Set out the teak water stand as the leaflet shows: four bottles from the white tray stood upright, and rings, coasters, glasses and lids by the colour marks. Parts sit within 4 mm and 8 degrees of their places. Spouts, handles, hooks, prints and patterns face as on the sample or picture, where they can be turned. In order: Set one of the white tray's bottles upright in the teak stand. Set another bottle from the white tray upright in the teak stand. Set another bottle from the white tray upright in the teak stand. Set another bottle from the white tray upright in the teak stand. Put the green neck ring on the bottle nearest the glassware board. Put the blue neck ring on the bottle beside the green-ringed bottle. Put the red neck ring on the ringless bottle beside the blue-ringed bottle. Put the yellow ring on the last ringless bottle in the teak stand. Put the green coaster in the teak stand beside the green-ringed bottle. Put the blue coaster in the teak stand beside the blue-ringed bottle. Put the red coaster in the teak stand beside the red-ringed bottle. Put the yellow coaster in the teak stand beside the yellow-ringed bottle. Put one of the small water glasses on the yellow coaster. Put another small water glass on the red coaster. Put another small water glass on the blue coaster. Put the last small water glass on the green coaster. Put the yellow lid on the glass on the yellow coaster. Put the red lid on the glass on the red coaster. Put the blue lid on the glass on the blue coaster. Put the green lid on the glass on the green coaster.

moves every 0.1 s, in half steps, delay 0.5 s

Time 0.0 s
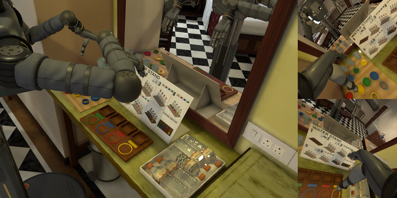C539 R486661489500600500588500548096t515488623i521606624m504606625r487607622l472604602e491614401 L433672555500600500412500452096t515512623i521394624m504394625r487393622l472396602e343662565

hold
B496500496
B486500486
B472501472
R494496492 L494496492 B459502458
R489492487 B449502448
R490494489 B442503443
L497496497 B439503438
B439504438
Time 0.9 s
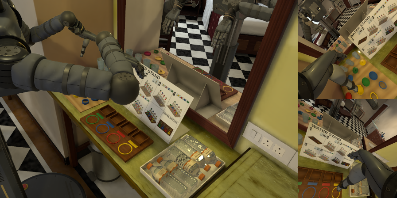C539 R485662486500600499589501545096t515488623i521606624m504606625r487607622l472604602e488614398 L433672553500600499411499454096t515512623i521394624m504394625r487393622l472396602e343662564

R501500504 B442503443
B449503451
B459502460
L503502503 B471501472
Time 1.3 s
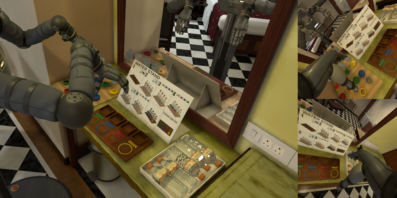C539 R468661455500600500595500531096t515488623i521606624m504606625r487607622l472604602e461614372 L427671530500600500405500469096t515512623i521394624m504394625r487393622l472396602e342662557

R509504506 L507504506 B485501487
L508506508 B498500494
B505500489
R508504502 B509500478
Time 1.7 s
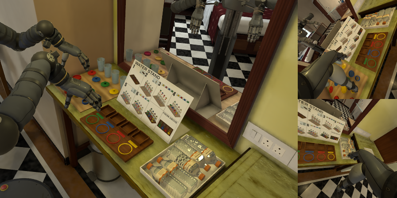C539 R446660429500600500599500514096t515488623i521606624m504606625r487607622l472604602e423614346 L418671509500600500401500486096t515512623i521394624m504394625r487393622l472396602e339662550

B513500466
R498498491 L498496493 B517500456
L499498494 B520499447
B524499440
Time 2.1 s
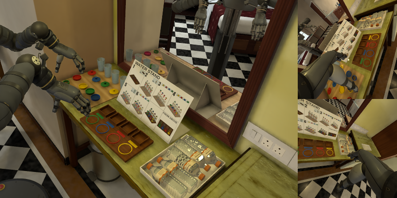C539 R440660424500600500599500510096t515488623i521606624m504606625r487607622l472604602e411614340 L416671505500600500401500490096t515512623i521394624m504394625r487393622l472396602e337662548

L504502499 B527499434
R502502499 B529498428
B530498421
L499498496 B532498419
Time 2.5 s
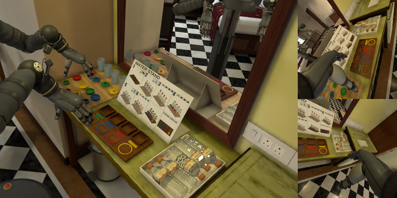C539 R445661411500600500600500500096t515488623i521606624m504606625r487607622l472604602e408614332 L429671494500600500400500500096t515512623i521394624m504394625r487393622l472396602e353662546

B533498418
R498500500 B533497417
B532497418
B531497422
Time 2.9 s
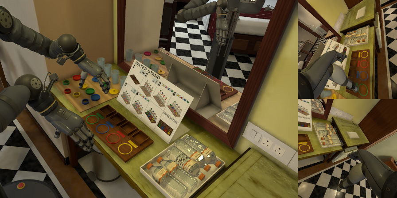C539 R451661385500600499598500480096t515488623i521606624m504606625r487607622l472604602e399614316 L452672470500600500402500520096t515512623i521394624m504394625r487393622l472396602e385662536

B530498427
L496498499 B528498433
B525498439
B521498447
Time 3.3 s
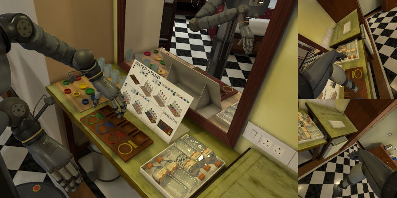C539 R450661353500600500590500457096t515488623i521606624m504606625r487607622l472604602e382614299 L472672435500600500410500543096t515512623i521394624m504394625r487393622l472396602e423662516

R500498502 B518499457
R499498504 L497498505 B514499467
B510499476
B506499486
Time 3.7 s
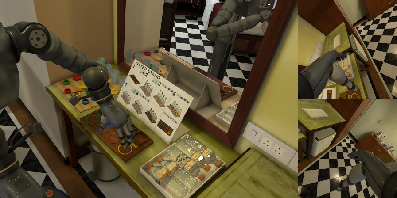C539 R442661325500600500579500439096t515488623i521606624m504606625r487607622l472604602e365614287 L482672401500600500421500561096t515512623i521394624m504394625r487393622l472396602e452662490

R501498504 L501500504
B500499505
B500499512
B501499519
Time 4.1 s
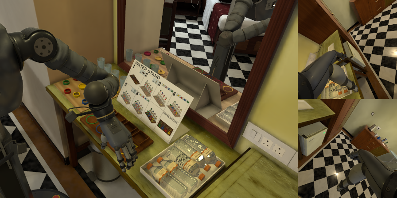C539 R436661311500600500571500429096t515488623i521606624m504606625r487607622l472604602e353614282 L484672381500600500429500571096t515512623i521394624m504394625r487393622l472396602e467662470

B502499525
L502500500 B503499532
R502500500 B503499539
B503499545
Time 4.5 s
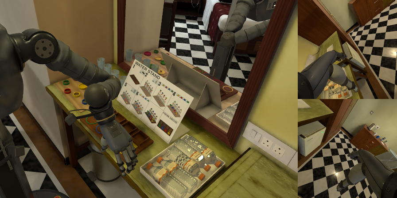C539 R436661310500600500570500429096t515488623i521606624m504606625r487607622l472604602e351614281 L484672380500600500430500571096t515512623i521394624m504394625r487393622l472396602e469662467

L499500504 B504500551
B505500556
R502500500 B505500561
B505500565
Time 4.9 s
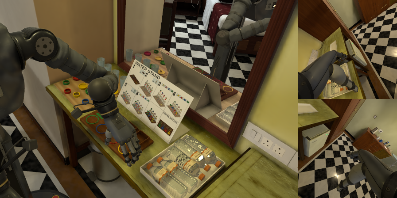C539 R445661315500600500576500435096t515488623i521606624m504606625r487607622l472604602e361614280 L487671389500600500424500565096t515512623i521394624m504394625r487393622l472396602e465662475

B505500570
B506500574
L499500504 B506500577
R500500502 B507500581
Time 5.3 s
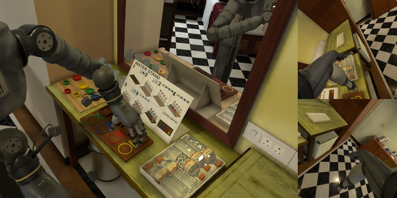C539 R460661329500600500585500447096t515488623i521606624m504606625r487607622l472604602e382614280 L491671408500600500415500553096t515512623i521394624m504394625r487393622l472396602e456662488

B507500584
B507500586
B507500586
B507500587
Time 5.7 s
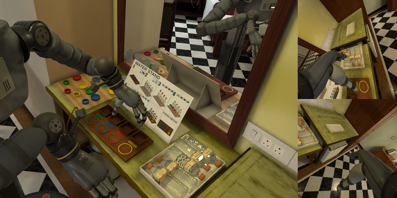C539 R477661350500600500594500466096t515488623i521606624m504606625r487607622l472604602e410614286 L491672434500600500406500534096t515512623i521394624m504394625r487393622l472396602e440662505

B507500588
B507500588
B507500586
B507500585
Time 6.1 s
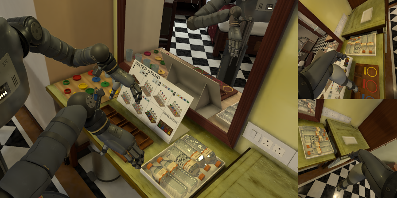C539 R492661378500600500600500490096t515488623i521606624m504606625r487607622l472604602e442614300 L484672463500600500400500510096t515512623i521394624m504394625r487393622l472396602e418662520

B507500583
B507500581
B506500577
B506500573
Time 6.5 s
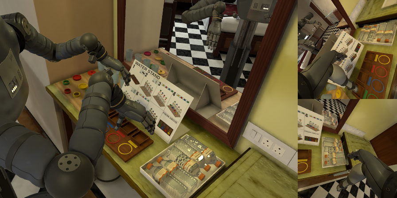C539 R498661411500600500599500516096t515488623i521606624m504606625r487607622l472604602e470614322 L469672491500600500401500484096t515512623i521394624m504394625r487393622l472396602e391662529

B506500569
L500498498 B505500565
B505500560
B505499553
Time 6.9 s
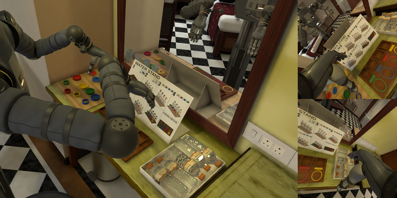C539 R497661442500600500592500539096t515488623i521606624m504606625r487607622l472604602e491614350 L449672513500600500408500461096t515512623i521394624m504394625r487393622l472396602e364662531

B504499547
R500500498 B503499542
B503499535
L500500498 B503499529
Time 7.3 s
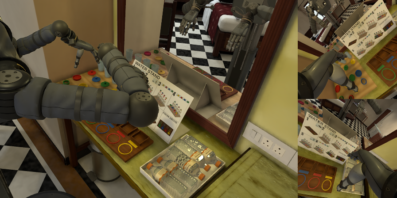C539 R490661467500600500582500557096t515488623i521606624m504606625r487607622l472604602e503614376 L429672527500600500418500443096t515512623i521394624m504394625r487393622l472396602e342662527

R503500497 L502500499 B503499522
B502499515
B501499508
hold
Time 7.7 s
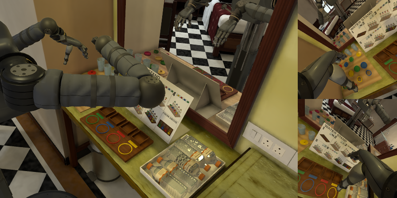C539 R482661483500600500574500567096t515488623i521606624m504606625r487607622l472604602e508614396 L414672534500600500426500432096t515512623i521394624m504394625r487393622l472396602e327662522

L500498498
hold
hold
hold
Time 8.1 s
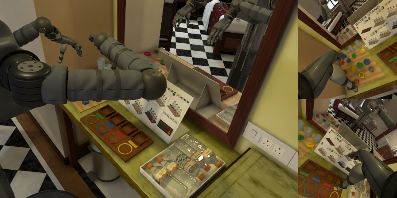C539 R479661490500600500570500572096t515488623i521606624m504606625r487607622l472604602e510614406 L408672537500600500430500428096t515512623i521394624m504394625r487393622l472396602e320662519

hold
hold
B500500500
Ri499500500m500495500r500499500
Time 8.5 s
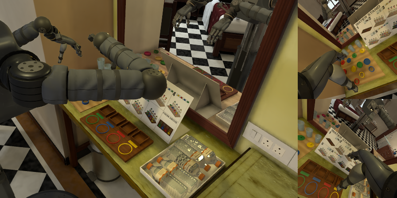C539 R479661490500600500570500572096t515488623i521606624m504606625r487607622l472604602e510614407 L408671537500600500431500428096t515512623i521394624m504394625r487393622l472396602e320662519

Ri497500500m500471496r500482501l500495503
Ri495500500m501446477r501452490l503467506
Ri495500500m502447460r502437461l507440489
Rm502468455r502455449l507442460
Rl502469454
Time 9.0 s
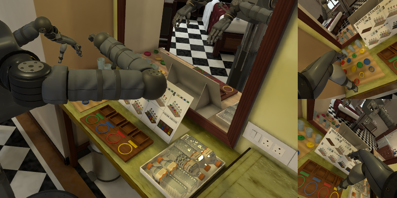C539 R479661490500600500570500572096t515488623i521606624m504606625r487607622l472604602e510614406 L408671537500600500431500428096t515512623i521394624m504394625r487393622l472396602e320662519

Rr501498480l501494469
Rm500499496l501501491
Rr500500495l501501496
Rr500500498l501500498
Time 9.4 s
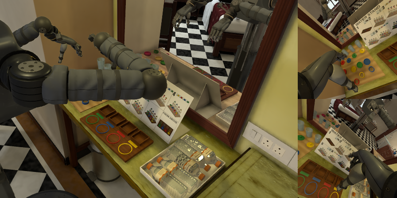C539 R479661490500600500570500572074t515488623i516605624m505549595r489547599l477556602e510614406 L408671537500600500431500428096t515512623i521394624m504394625r487393622l472396602e320662519

Rr500500498l500500498
Rl500500499 Li501500500m501500500r500516501l500505502
Li502500500r500543492l502529507
Lm502500500r502562465l506558491
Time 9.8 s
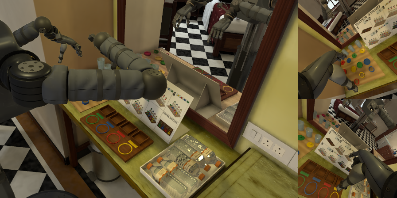C539 R479661490500600500570500572072t515488623i515605624m506544575r490540568l479539562e510614406 L408671537500600500431500428096t515512623i521394624m504394625r487393622l472396602e320662519

Li502500500r503549448l507559463
Lr503523457l505534455
Lr501504479l501508466
Ll500500489
Lr500500496l501500495
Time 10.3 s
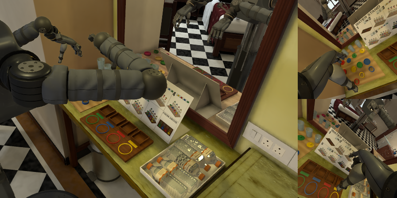C539 R479661490500600500570500572072t515488623i515605624m506543574r490540566l479539560e510614406 L408671537500600500431500428096t515512623i522395624m505394625r487412622l472405606e320662519

R500500498t500503501i500492502 Lt500497501i500506501m500503500
R509502488t500511502i500483502 L495502505500506500500t500489501i500515501m500512500l500499498
R519504474t500511501i500484501 L489504512500512500500t500488501i500514501m500512500
R536506453t500512500i500489500 L483508520500522500500t500488500i500511500m500512500
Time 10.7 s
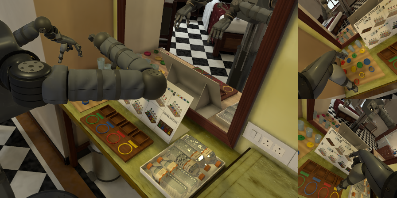C539 R479661490500600500570500572072t515488623i515605624m506543574r490540566l479539560e510614406 L408671537500600500431500428096t515512623i524395624m506394625r490460570l478462565e320662519

R552508432t500510500i500490500 L477510527500532500500t500489500i500511500m500512500
R561510418t500511500i500488500 L472510532500536500500t500487500i500509500m500512500
R564512415500502500500t500513500i500489500e500492385 L472508532500536500500t500493500i500504500m500505500
R564512417t500511500i500495500e491490385 L474508531500532498500t500495500i500502500m500505500
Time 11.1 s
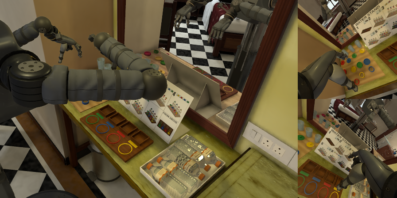C539 R480661489500600500570500572064t515491624i515597626m506543574r490540566l479539560e510614405 L407672537500600500429500429094t515509624i524402626m506398625r490460567l479461560e319661519

R563512419t500510500i500496500e483490387 L479508526500526498500i500502500m500502500
R564512417t500506499i501490498m500500499l500500499e473488390 L487506518500518500500t500490499i499506499m500506499r500499498l500500498
R564512417t500499500i500498500m500501500l501500500 L494502507500510500500t500498500i500501500m500501500r500500499l500500499
R564512417t500502500i500497500m500500501 L497500503i500499500
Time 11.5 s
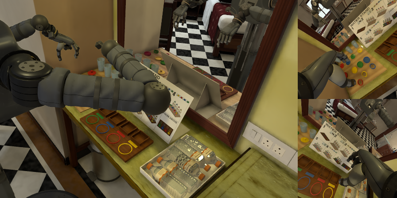C539 R490663476500600500570500572041t515506625i515581626m506543574r490540566l479539560e512615387 L403674543500600500416500446062t515493624i524417626m506414625r490460567l479461560e309655518

R564512415500502500500t500501500i499504501m500500501 Lr500500501l500500501
R566510417 Lt500502500
R564512417
R563512419
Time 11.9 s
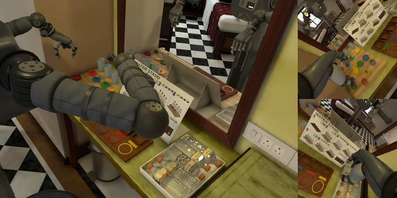C539 R503665458500600500570500571025t515518624i515573625m506543574r490540566l479539560e508612362 L398675548500600500407500463052t515487624i524420625m506419625r490460566l479461560e303650518

R564512417
R566512417500502500500
R566512417
R564510417
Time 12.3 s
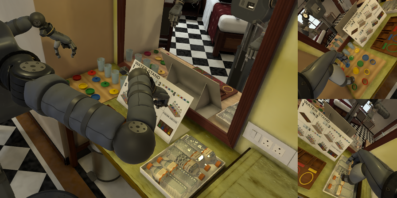C539 R517668440500600500571500571024t515520624i515573626m506543574r490540566l479539560e499610342 L398675549501600500406501465052t515486624i524420625m506419625r490460566l478461559e302649518

R564510417
R564512417
R563512419e483498484
R554510431e488504489
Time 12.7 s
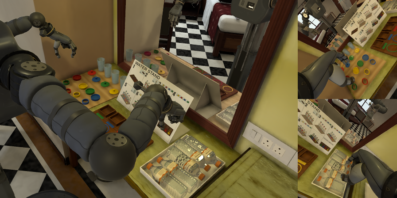C539 R531671422500600500571500570024t515520624i515574626m506543574r490540566l479539560e489606330 L398675549500600500406500465052t515487624i524420625m506419625r490460566l478461560e302649518

R542506448500502498500
R525504467
R512502484
R503500495
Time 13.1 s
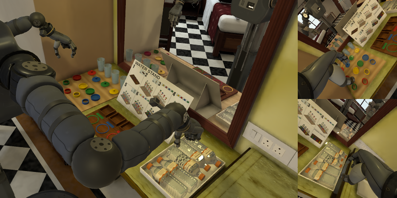C539 R545673404500600500571500570024t515520624i515574626m506543574r490540566l479539560e483604324 L398675549500600500406500465052t515487624i524420625m506419625r490460566l478461560e302649518

hold
R500500500
hold
hold
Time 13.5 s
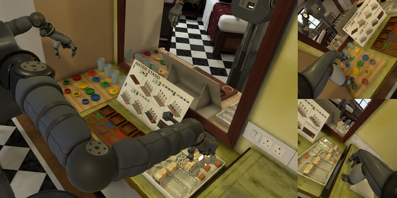C539 R554675392500600500572500569024t515520624i515574626m506543574r490540566l479539560e482604322 L398675549500600500406500465052t515487624i524420625m506419625r490460566l478461560e302649518

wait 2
Re498510500 Le501504504
R500498500e497518497 L500498500e502508509
Re497520497 Le502512509
Re497520497 Le504512509
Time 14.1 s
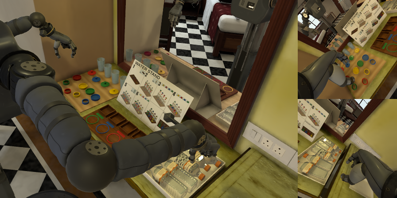C539 R555675391500600500572500569024t515520624i515574626m506543574r490540566l479539560e482604322 L398675549500600500406500465052t515487624i524420625m506419625r490460566l478461560e302649518

Re497524497 Le504514509
Re497528497 Le503516511
Re497530497 Le505518514
Re497532497 Le505520514
R500498500e497536497 Le507522514
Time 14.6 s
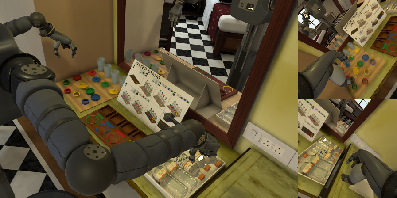C539 R555675391500600500572500569024t515520624i515574626m506543574r490540566l479539560e481607322 L398675549500600500406500465052t515487624i524420625m506419625r490460566l478461560e302651519

Re499540498 Le506522516
Re498542500 Le508524516
Re500542500 Le508524516
Re500542500 L500498500e510524517
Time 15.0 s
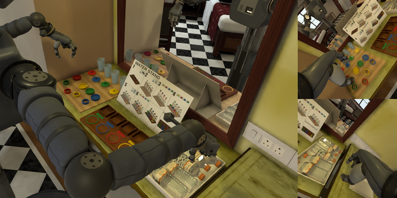C539 R555675392500600500572500569024t515520624i515574626m506543574r490540566l479539560e480613321 L398675549500600500406500465052t515487624i524420625m506419625r490460566l478461560e303654521

Re502542500 Le510524517
Re501542502 Le510522517
Re503542503 Le510522517
Re505544503 Le512524517
